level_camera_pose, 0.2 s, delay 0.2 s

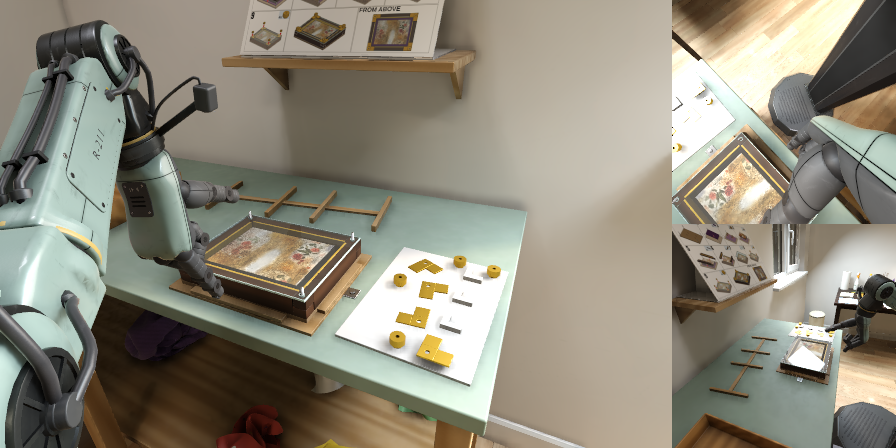R -168 280 495, 31 67 67, -12 73 -67, 82, tips 19 -13 147, 19 125 148, 8 53 90, -13 48 80. Base. Camera 411, -2 46 89, 100 3 0
R458570374531567567488573433082t500500500i500500500m500500500r500500500 B500500500

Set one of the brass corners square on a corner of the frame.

R471573378550567555462574445062t500517501i500489502m500500501
